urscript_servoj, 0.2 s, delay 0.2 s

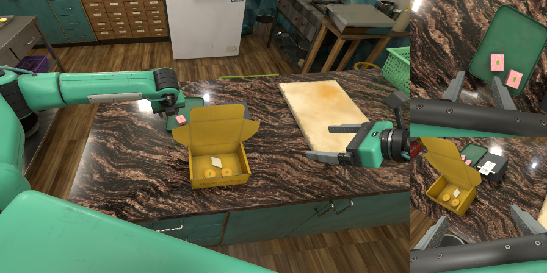R joints 39 62 -37 130 -99 58 -5, 506 -176 1174, 37 67 -64, 87 -50 -1, 110. L joints 77 53 -92 107 -125 82 94, 616 316 1033, 32 24 -92, 57 -82 -1, 49. Torso joints 786. Base. Head 17 51. Camera 128 22 1571, 60 18 -78, 29 -96 0
servoj([0.6825, 1.0780, -0.6470, 2.2711, -1.7281, 1.0109, -0.0862]) # right
rq_move(0) # right
servoj([1.3521, 0.9168, -1.6066, 1.8664, -2.1762, 1.4344, 1.6394]) # left
rq_move(143) # left
set_torso([0.786])
set_base([0.000, 0.000, 0.0000])
set_head([0.2915, 0.8866])

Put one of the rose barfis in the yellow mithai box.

servoj([0.6817, 1.0799, -0.6459, 2.2748, -1.7284, 1.0099, -0.0841]) # right
servoj([1.3203, 0.7481, -1.6166, 1.6818, -2.2496, 1.4647, 1.7955]) # left
set_base([0.000, 0.000, 0.0003])
